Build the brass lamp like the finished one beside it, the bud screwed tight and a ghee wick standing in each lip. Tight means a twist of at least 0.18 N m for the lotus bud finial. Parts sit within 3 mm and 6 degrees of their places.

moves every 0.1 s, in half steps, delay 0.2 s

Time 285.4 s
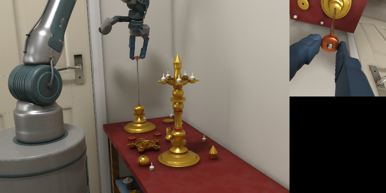C513 R482539646488593534404497473031e437450549

R501506498520500505500
R501516498500500500500
R499536497492500498500
R499564497
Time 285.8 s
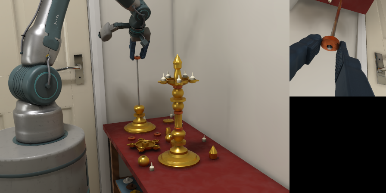C513 R482538646485582555404500473031e437448544

R499582497
R499596497
R499608497498500499500
R499612497
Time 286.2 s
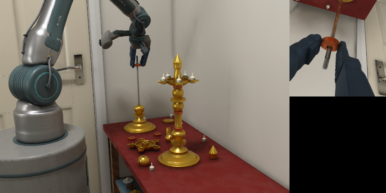C513 R482552646485584553404500474031e441452550

R499610497
R499610497
R499600497498500499500
R499588497
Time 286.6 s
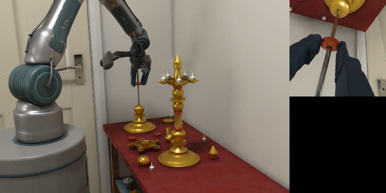C513 R482575646485584552404500473031e448459559

R499562497
R499538497500500500510
R497514496500500500508
hold
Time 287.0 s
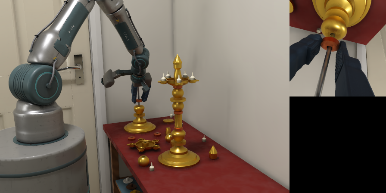C513 R482592647486585551404500473031e453466565

hold
hold
hold
hold
hold
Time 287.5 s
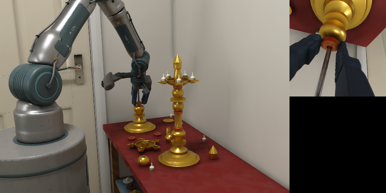C513 R482593646486585551404500474034e453466566

hold
hold
R498488486
R501474471
R506454452
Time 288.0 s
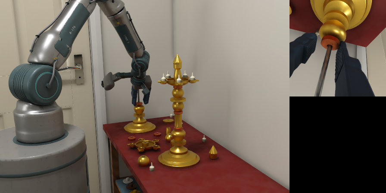C513 R482593646486585551404500474039e453465565

R512446439500502500495
R514454444496508500500
R516470454491516500500
R525482452483532498500
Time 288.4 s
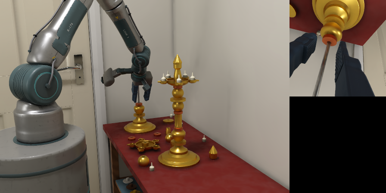C513 R483586638486585551403500474039e451460558

R538488441479548497500
R548494432479558498500
R554502431479560501500
R557508432483562503500
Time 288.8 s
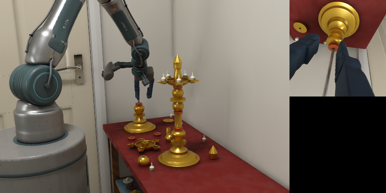C513 R490581627499590543400499500034e446454550

R555512433485562504500
R551516436487562505500
R550520438488564505500
R549522440488568505500
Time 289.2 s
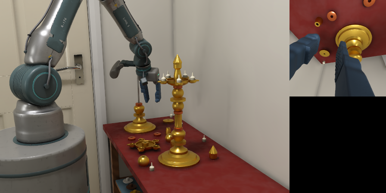C513 R500583615511594532407499537034e447453549

R550526438490572506500
R548530439492574507500
R545534440495576506500
R541538442495578506500
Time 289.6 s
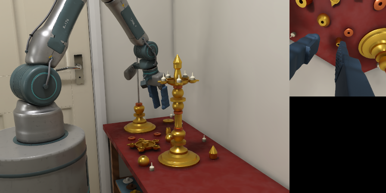C513 R511589601519597516439499579034e453457549

R538540445497578505500
R536544449498578504500
R532546453498578504500
R524546460499574502500
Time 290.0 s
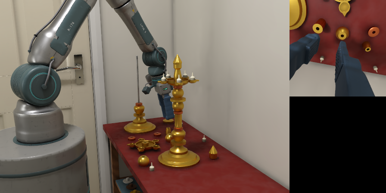C513 R520597591519598503488499599034e461462551

R518542473500566500500
R509532482500548500500
R503520490500532500500
R500508496
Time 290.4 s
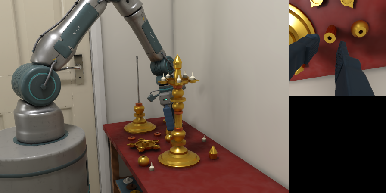C513 R525606584516599494537500593034e468469554

R498500499
hold
hold
hold
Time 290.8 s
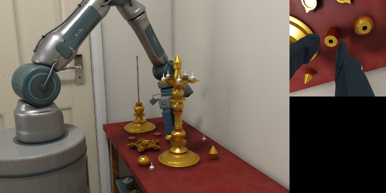C513 R525609583515599492546500589034e469470554

hold
hold
R500498500
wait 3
R499510497
R499524497
R499540497
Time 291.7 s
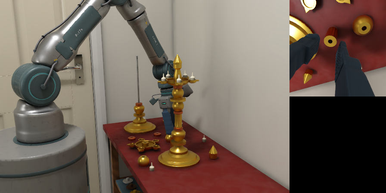C513 R525609583515599492545500589034e470470555

R499546497
R499540497
R497526496501502498484
R496510498
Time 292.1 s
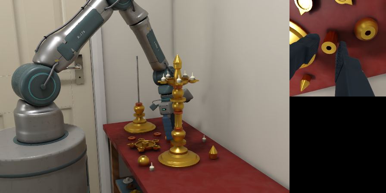C513 R525617583515599492545500589034e474475557

R496502498500500500500
hold
hold
hold
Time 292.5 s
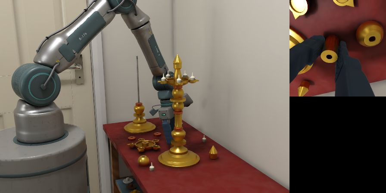C513 R525620583515599492546500589025e474476558

hold
R498478499500496500490
R496454503500492500500
R492422516500478500500
R484400532501464503500
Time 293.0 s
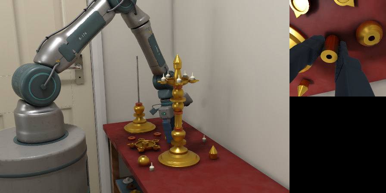C513 R525616583515599493543500590025e472474557

R480384546501452503500
R477382551500448504500
R476382553500446504500
R477380556500444504500
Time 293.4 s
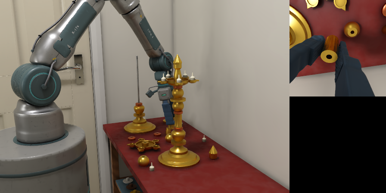C513 R521595591516599497515500599025e461462552

R476380555501442503500
R473380556501440503500
R471384555499438502500
R469384558499438502500
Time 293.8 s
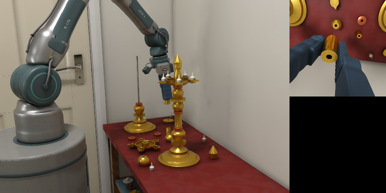C513 R516572602514599503474501597025e450454548

R464388560500438500500
R460390563502436501500
R456396568502432501500
R452400572502432501500
